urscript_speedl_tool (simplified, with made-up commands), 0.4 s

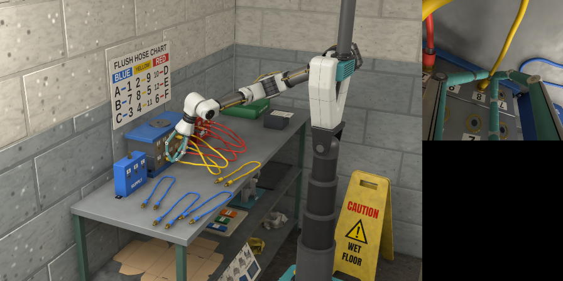R -170 972 2137, -37 93 2, -39 -14 -91, 3, tips 0 -14 197, 5 3 198, -1 4 196. Base. Camera 1027, 0 38 93, 100 -1 0

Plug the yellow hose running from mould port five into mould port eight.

speedl(in_tool([0.012, 0.000, -0.002, 0.00, 0.00, 0.00]), a=5)
rq_move(177)
set_thumb([0.000, -0.012, 0.006])
set_index([0.012, 0.008, 0.013])
set_middle([-0.014, 0.007, 0.011])
set_base([0.000, 0.000, 0.000])
